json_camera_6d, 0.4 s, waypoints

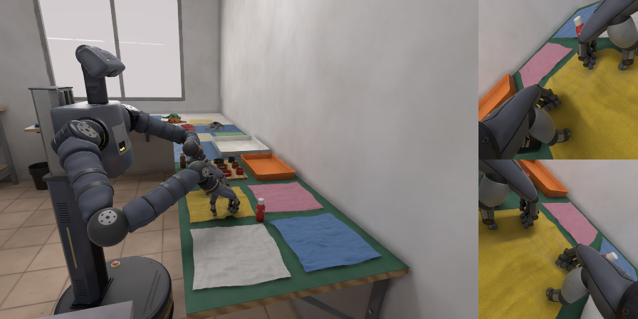R -65 198 975, -4 93 37, 83 -17 52, 51, tips 15 14 124, 21 80 125, 4 79 125, -12 81 122, -28 82 109. L -107 147 1118, -1 96 28, -100 -2 4, 53, tips 16 -13 125, 21 -81 126, 4 -81 126, -12 -81 121, -28 -83 109. Base. Camera 522, 3 -95 -33
{"right": {"position": [-0.065, 0.198, 0.975], "rotation": [-0.550, -0.331, 0.767, 0.834, -0.171, 0.524], "gripper": 0.051, "thumb": [0.015, 0.014, 0.124], "index": [0.021, 0.080, 0.125], "middle": [0.004, 0.079, 0.125], "ring": [-0.012, 0.081, 0.122], "little": [-0.028, 0.082, 0.109]}, "left": {"position": [-0.107, 0.147, 1.118], "rotation": [-0.043, 0.276, -0.960, -0.999, -0.024, 0.038], "gripper": 0.053, "thumb": [0.016, -0.013, 0.125], "index": [0.021, -0.081, 0.126], "middle": [0.004, -0.081, 0.126], "ring": [-0.012, -0.081, 0.121], "little": [-0.028, -0.083, 0.109]}, "base": [0.000, 0.000, 0.000]}

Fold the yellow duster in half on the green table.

{"right": {"position": [-0.065, 0.200, 0.976], "rotation": [-0.549, -0.333, 0.767, 0.835, -0.169, 0.524], "gripper": 0.055, "thumb": [0.015, 0.012, 0.125], "index": [0.021, 0.080, 0.125], "middle": [0.003, 0.082, 0.126], "ring": [-0.012, 0.081, 0.122], "little": [-0.028, 0.082, 0.109]}, "left": {"position": [-0.107, 0.149, 1.118], "rotation": [-0.043, 0.276, -0.960, -0.999, -0.027, 0.037], "gripper": 0.052, "thumb": [0.014, -0.014, 0.124], "index": [0.021, -0.080, 0.126], "middle": [0.004, -0.080, 0.126], "ring": [-0.012, -0.081, 0.121], "little": [-0.028, -0.083, 0.109]}, "base": [0.000, 0.000, 0.000]}
